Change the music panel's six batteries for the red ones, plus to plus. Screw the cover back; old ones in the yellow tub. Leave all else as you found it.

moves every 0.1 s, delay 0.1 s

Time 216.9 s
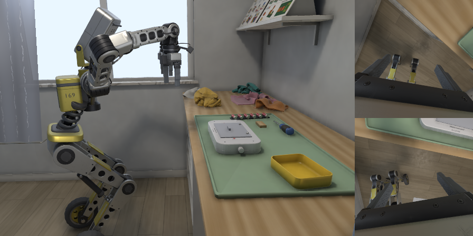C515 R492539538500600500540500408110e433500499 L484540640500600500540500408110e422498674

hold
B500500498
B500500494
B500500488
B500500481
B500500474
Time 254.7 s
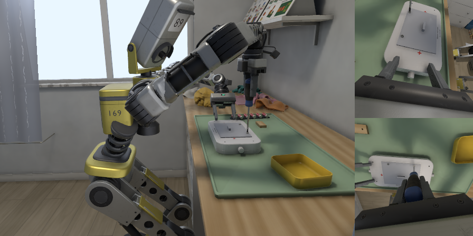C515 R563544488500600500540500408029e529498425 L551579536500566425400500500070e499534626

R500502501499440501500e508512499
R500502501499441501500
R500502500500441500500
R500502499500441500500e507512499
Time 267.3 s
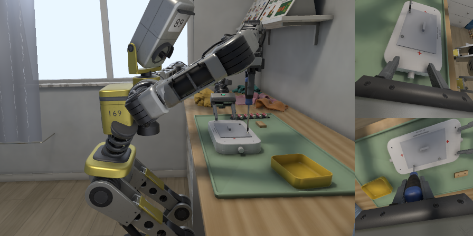C515 R562542488500600500515500599029e533505424 L551579536500566425400500500070e499534626

R501500501500558501500
R501500501500558501500e492486504
R501500501500558500500
R501499501500558500500e491487504
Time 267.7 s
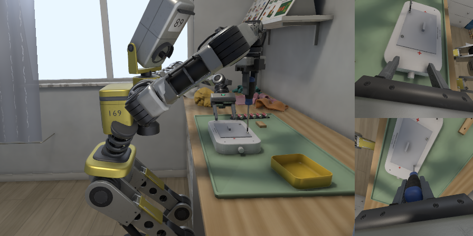C515 R562542488500600500585500552029e530500425 L551579536500566425400500500070e499534626

R502500500500558500500
R502500500500558500500e491486505
R501500500500558501500
R501500500500558501500e490486507
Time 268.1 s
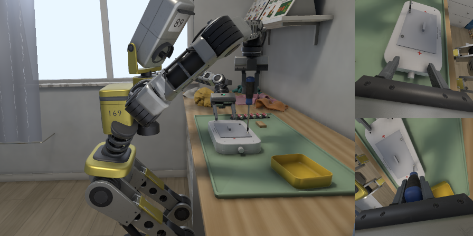C515 R562542488500600500595500468029e526494426 L551579536500566425400500500070e499534626

R502501500500558500500
R501500500499558500500e488486508
R501500499499558500500e492491506
R501500499500558500500e496496502
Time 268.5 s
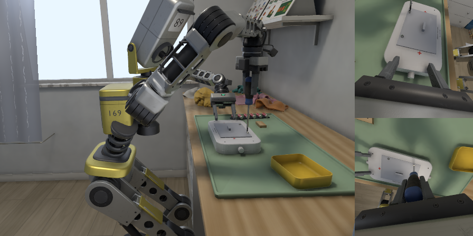C515 R562542488500600500537500407029e521488429 L551579536500566425400500500070e499533626

R501500499500558500500e498499500
R500500500500558500500e500500499
R500500500500558500500e500500499
R500501499500558500500e499499500
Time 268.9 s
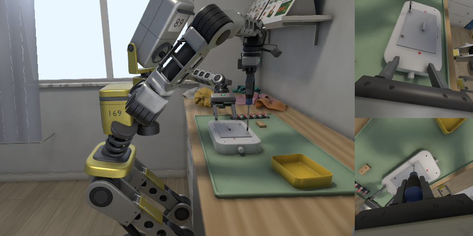C515 R562542488500600500452500412029e520487430 L551579536500566425400500500070e499534626

R500501499500558500500e499500499
R500502500500554500500e502503497
R500504500500534500500
R501506500500509500500
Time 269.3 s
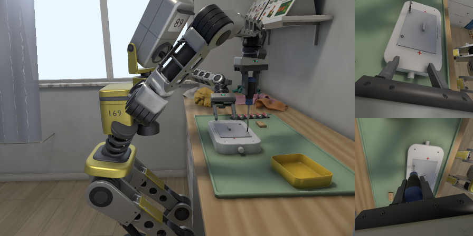C515 R562543487500600500404500473029e520488429 L551579536500566425400500500070e499534626

R501504501500478500500
R502502501500454501500
R502502500500443501500
R501502500500441501500e511515493
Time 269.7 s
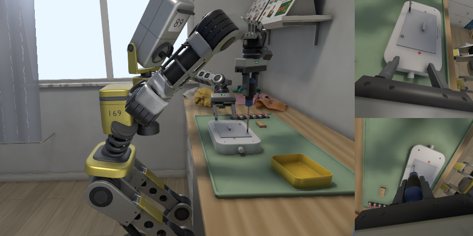C515 R562544488500600500422500438029e523491428 L551579536500566425400500500070e499534626

R501502501500441500500
R501502501500441501500e508510497
R501502501500441501500
R500502501500441500500e507511497
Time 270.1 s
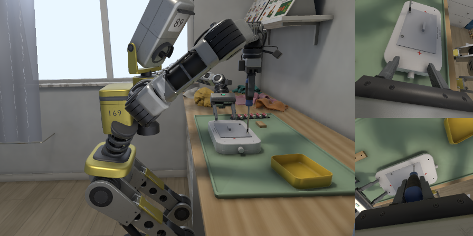C515 R563544488500600500508500400029e528497425 L551579536500566425400500500070e499533626

R500502501500441500500
R500502500500441501500e508512498
R500502500500441501500
R500502500500440501500
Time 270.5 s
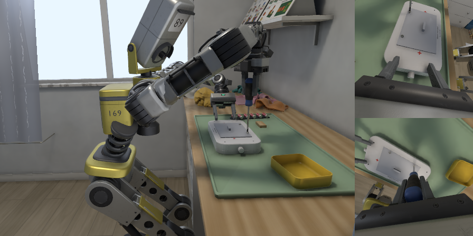C515 R562544488500600500575500434029e530501425 L551579536500566425400500500070e499534626

R500502500499440500500e507512500
R500502500499441500500
R500502500499441500500e506511500
R500502499499441501500
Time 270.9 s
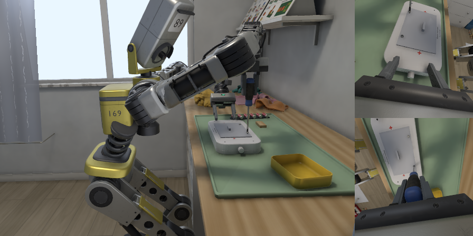C515 R562543488500600500597500526029e534507424 L551579536500566425400500500070e499534626

R500502499500441500500e501502499
R500502499500441500500
R500502499499441500500e500499500
R500502500499441500500e499498500
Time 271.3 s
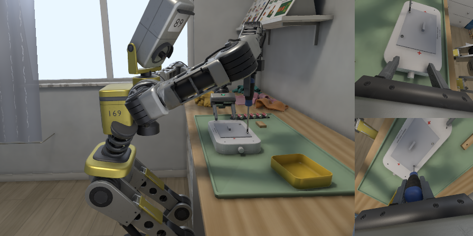C515 R562543488500600501552499585029e535509424 L551579536500566425400500500070e499534626

R500502499499441500500e498497500
R501502499500445500500e500500500
R501502499500466501500
R501502500500487500500
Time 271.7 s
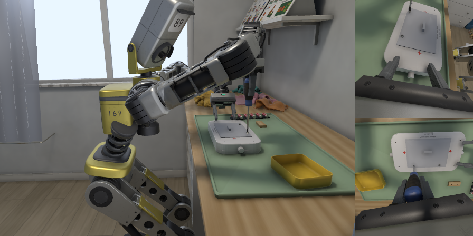C515 R562543488500600500474500597029e534508424 L551579536500566425400500500070e499534626

hold
hold
R501499500
R501496500499504501500
R501495501499525501500e496491503
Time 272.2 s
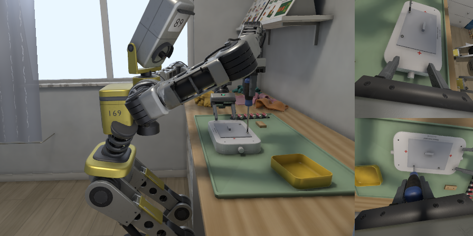C515 R562543488500600500469500595029e535509424 L551579536500566425400500500070e499534626

R501497501500546500500e493487501
R500500501500556499500
R501500501500558500500e493489501
R501500501500558501500
